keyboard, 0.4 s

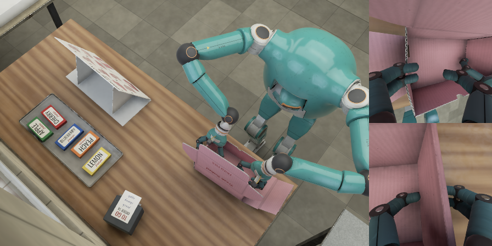R 83 1462 577, -39 82 -42, -77 -4 64, 35, tips 0 -27 130, 12 25 131, -12 26 130. L 240 1400 459, -42 91 9, -70 -38 61, 43, tips 0 31 129, 12 -28 129, -12 -29 130. Base. Camera 1479, -1 89 45, 100 1 0

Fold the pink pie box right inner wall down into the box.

R> a1 r4 w1 x2 thumb 0 1 -1 L> z7 index 0 -2 2
